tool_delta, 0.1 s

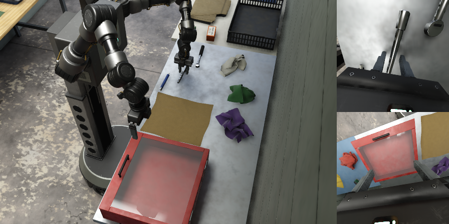R -140 1131 870, 0 100 0, 36 0 93, 110. L 58 1533 1603, 0 100 0, 93 0 -36, 37. Base. Camera 1545, -2 77 64, 100 3 0

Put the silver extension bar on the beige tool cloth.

R499500500 L500500502500500499494 B500500500
